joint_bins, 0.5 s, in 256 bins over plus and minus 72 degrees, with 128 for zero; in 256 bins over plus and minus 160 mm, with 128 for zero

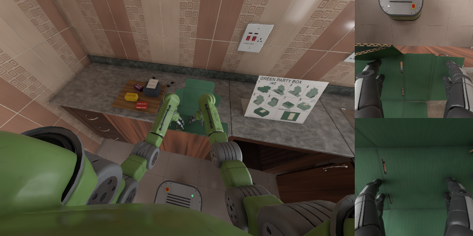R joints -17 15 44 33 36 -112 -37, 572 -51 896, 1 0 -100, 0 100 0, 126, tips 18 -74 146, 18 74 147, -18 74 147, -18 -74 147. L joints -7 -2 49 55 45 -127 -38, 523 140 907, 0 0 -100, 1 100 0, 126, tips 18 74 146, 18 -75 147, -18 -74 147, -18 74 147. Torso joints 806. Base. Head 12 56. Camera 101 15 1640, 54 12 -83, 21 -98 0

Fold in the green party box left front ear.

128 128 128 128 128 128 128 237 128 128 128 128 128 128 128 128 128 128 128 127 140 139 122 122 126 131 114 255 128 128 128 128 129 128 128 128 128 128 128 128 128 128 128 128 128 128
